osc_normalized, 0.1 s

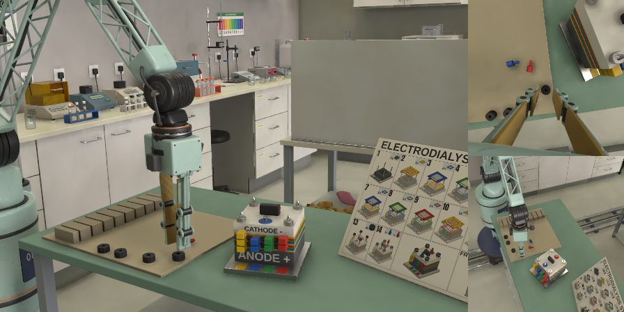R 677 -291 917, 0 0 -100, 74 -68 0, 38. Base. Camera 1005 -1465 1397, -15 96 -23, 99 15 -3

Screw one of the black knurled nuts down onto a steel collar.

[0.002, 0.001, -0.050, 0.000, 0.000, 0.000, 0.59, 0.000, 0.000, 0.000]
